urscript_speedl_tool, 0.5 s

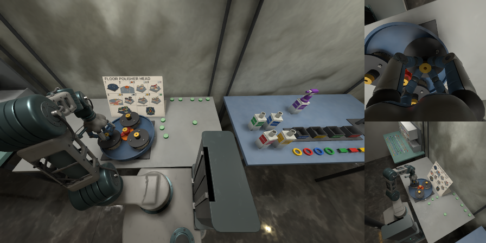R -441 606 375, 0 100 0, -52 0 85, 23, tips 0 -21 156, 21 0 157, 0 21 156, -21 0 157. Base. Head -90 52. Camera 743, 0 79 62, 100 0 0

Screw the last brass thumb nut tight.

speedl(in_tool([-0.001, -0.001, 0.001, 0.00, 0.00, 2.25]), a=5)
rq_move(242)
set_thumb([0.000, 0.000, 0.000])
set_index([0.000, 0.000, 0.000])
set_middle([0.000, 0.000, 0.000])
set_ring([0.000, 0.000, 0.000])
set_base([0.000, 0.000, 0.000])
set_head([0.00, 0.00])
